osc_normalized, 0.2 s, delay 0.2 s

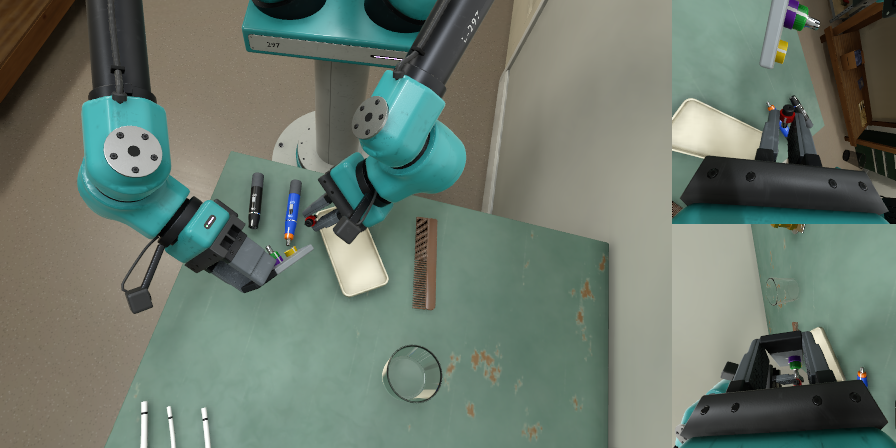R 811 -45 1050, 32 79 -52, 1 -55 -83, 43. L 694 26 999, 20 -68 -70, -61 -65 46, 14. Camera 964 65 1588, -40 -2 -92, -12 99 3

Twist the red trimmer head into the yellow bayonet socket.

[0.000, 0.000, 0.000, 0.000, 0.000, 0.000, 0.30, 0.032, -0.049, 0.046, -0.263, 0.248, 0.293, 0.99]
